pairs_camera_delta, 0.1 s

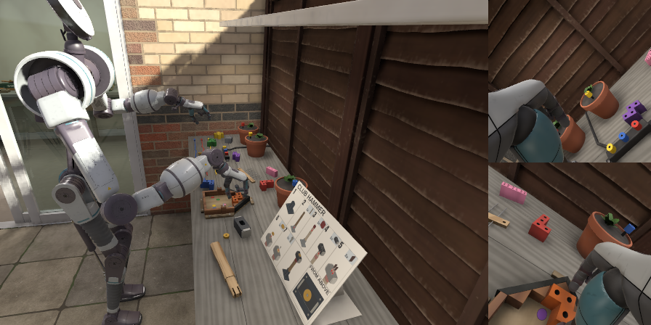R -33 160 1434, 1 91 42, 98 -8 17, 36, tips 22 19 153, 22 96 155, 8 54 92. L -275 -287 1921, 31 69 65, -93 35 8, 42, tips 21 -15 153, 22 -100 155, 9 -55 93. Base. Camera 1571, 2 -91 -42

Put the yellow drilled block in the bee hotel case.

R: position x=+0 y=-1 z=-1 grip=+1 thumb thumb_x=+0 thumb_y=+0 thumb_z=+0 index index_x=+0 index_y=+0 index_z=+0 middle middle_x=+0 middle_y=+0 middle_z=+0 | L: position x=+0 y=-1 z=+1 grip=+1 thumb thumb_x=+1 thumb_y=+2 thumb_z=+0 index index_x=+0 index_y=-2 index_z=+0 middle middle_x=+0 middle_y=+0 middle_z=+0 | base forward=+0 left=+0 turn_left=+0.0
